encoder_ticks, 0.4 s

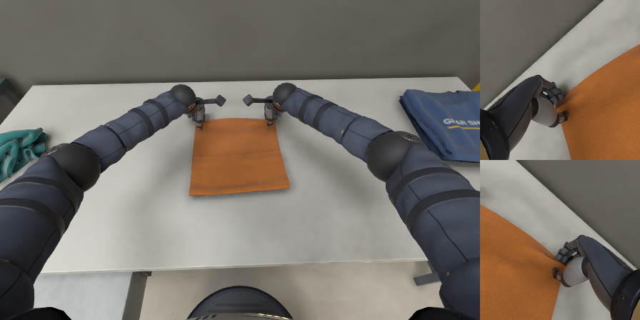R joints 66 13 -79 48 43 -49 46, 732 -107 816, 1 0 -100, 100 3 1, 18, tips 16 33 122, 21 66 125, 4 67 125, -12 65 122, -28 67 109. L joints 62 18 -71 55 37 -53 46, 723 144 817, 1 0 -100, -100 -3 -1, 26, tips 15 -27 125, 21 -67 125, 4 -68 125, -12 -67 122, -28 -70 110. Torso joints 706. Base. Head 0 54. Camera 121 0 1408, 59 0 -81, 0 -100 0
2799,2201,1150,2600,2536,1492,2566,18,16,33,122,21,66,125,4,67,125,-12,65,122,-28,67,109,2752,2257,1241,2672,2469,1441,2572,26,15,-27,125,21,-67,125,4,-68,125,-12,-67,122,-28,-70,110,706,0,0,2048,2048,2662

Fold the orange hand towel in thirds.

2793,2207,1149,2610,2533,1488,2571,11,16,37,122,21,61,124,4,65,125,-12,61,122,-27,64,109,2745,2261,1240,2680,2464,1440,2578,12,15,-34,125,21,-59,125,4,-61,126,-12,-58,122,-28,-61,109,706,0,0,2048,2048,2661
